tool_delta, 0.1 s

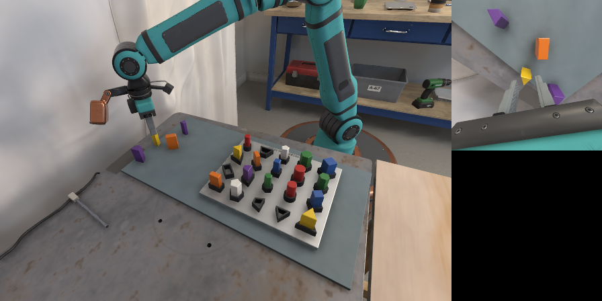R -272 429 625, 0 100 0, 40 0 -92, 31. Camera 1244, -4 65 75, 100 6 0

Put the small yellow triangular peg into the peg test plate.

R500501527499500500500
